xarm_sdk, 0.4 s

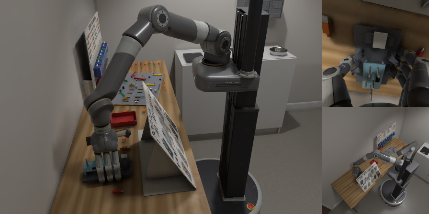R 538 475 883, 1 1 -100, -26 96 1, 106, tips 0 -67 176, 30 64 178, 0 62 178, -30 60 178. Base. Camera 289 1281 1611, 3 -87 -50, -100 -2 -4
arm.set_servo_cartesian([538.3, 474.7, 882.7, 179.7, 0.5, -164.8])
arm.set_gripper_position(593)
arm.move_thumb(0.0, -67.4, 176.1)
arm.move_index(30.3, 64.4, 177.8)
arm.move_middle(0.0, 62.2, 177.9)
arm.move_ring(-30.3, 59.9, 178.1)
base.move(0.0, 0.0, 0.0)

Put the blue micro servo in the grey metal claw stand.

arm.set_servo_cartesian([522.8, 472.1, 881.5, 179.9, 0.1, -158.8])
arm.set_gripper_position(510)
arm.move_thumb(0.0, -39.0, 175.1)
arm.move_index(30.3, 44.4, 177.8)
arm.move_middle(0.0, 45.2, 178.0)
arm.move_ring(-30.3, 46.9, 178.1)
